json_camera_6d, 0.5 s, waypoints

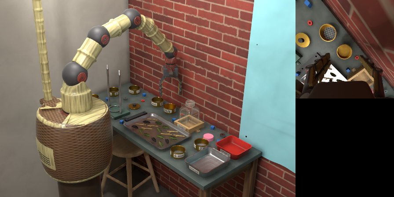R 145 -37 2640, 1 89 45, 100 -2 2, 102. Base. Camera 2046, 0 -89 -45
{"arm": {"position": [0.145, -0.037, 2.640], "rotation": [-0.029, -0.450, 0.892, 0.999, -0.025, 0.020], "gripper": 0.102}, "base": [0.000, 0.000, 0.000]}

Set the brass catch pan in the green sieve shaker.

{"arm": {"position": [0.145, -0.003, 2.657], "rotation": [-0.027, -0.448, 0.894, 1.000, -0.025, 0.018], "gripper": 0.102}, "base": [0.000, 0.000, 0.000]}
